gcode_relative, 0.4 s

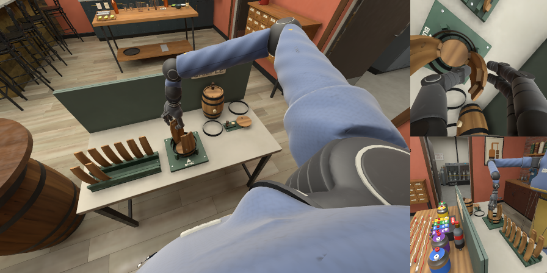R 758 -189 217, 18 9 -98, 91 36 20, 32, tips 0 -28 176, 15 26 178, -15 27 178. Base. Camera 124 -45 889, 54 -31 -79, -50 -87 0

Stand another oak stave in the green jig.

G91 G1 X-11.9 Y27.0 Z59.1 A-1.3 B0.5 C7.8 S32.2
